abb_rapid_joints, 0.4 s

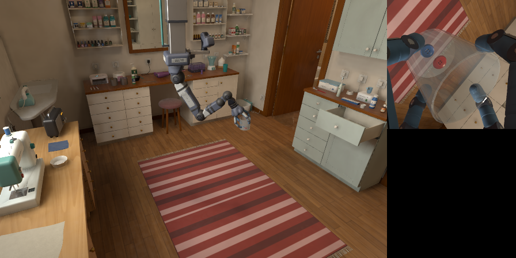R joints 26 26 114 0 -104 45, 469 -231 230, 53 -26 -81, 21 -89 41, 83, tips 0 -51 146, 47 -1 146, 0 47 146, -50 -1 146. Torso joints 282. Base. Camera -278 -1710 1036, 20 86 -47, 97 -23 0
MoveAbsJ [26.2,25.7,114.3,0.3,-104.0,44.6], vmax, fine, tool0;
g_MoveTo 82.6;
Set_thumb [0.0,-51.2,146.3];
Set_index [47.4,-0.6,146.3];
Set_middle [-0.1,47.3,146.1];
Set_ring [-49.9,-0.7,146.4];
Set_torso [282.4];
Set_base [0.0,0.0,0.0];

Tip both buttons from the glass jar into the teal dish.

MoveAbsJ [26.1,25.8,114.2,-0.1,-104.0,45.0], vmax, fine, tool0;
g_MoveTo 68.1;
Set_thumb [0.0,-35.3,143.6];
Set_index [22.4,2.4,140.3];
Set_middle [1.6,24.3,141.1];
Set_ring [-23.4,-0.2,140.1];
Set_base [-87.1,50.0,-3.2];
